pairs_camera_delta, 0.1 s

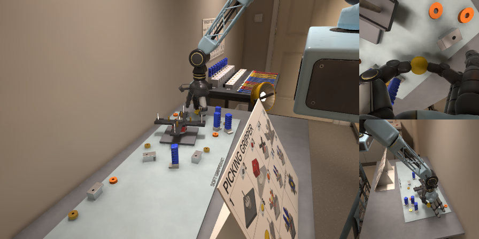R 98 -33 1128, 2 90 43, -24 -41 88, 31, tips 0 -28 157, 30 109 169, 0 26 159, -30 106 171. Camera 505, -4 -90 -43

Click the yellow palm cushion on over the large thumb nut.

position x=-6 y=-34 z=-25 rotation rx=-0.5 ry=-0.8 rz=-0.7 grip=-15 thumb thumb_x=+0 thumb_y=+14 thumb_z=-6 index index_x=+0 index_y=-7 index_z=+4 middle middle_x=+0 middle_y=-22 middle_z=-11 ring ring_x=+0 ring_y=+2 ring_z=-1
